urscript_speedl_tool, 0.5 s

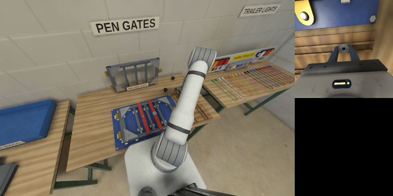R 328 753 608, 0 100 0, -32 0 95, 35. Base. Camera 776, 0 78 63, 100 0 0

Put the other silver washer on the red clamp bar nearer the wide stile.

speedl(in_tool([0.124, -0.026, -0.119, 0.00, 0.00, 0.47]), a=5)
rq_move(254)
set_base([0.000, 0.000, 0.000])
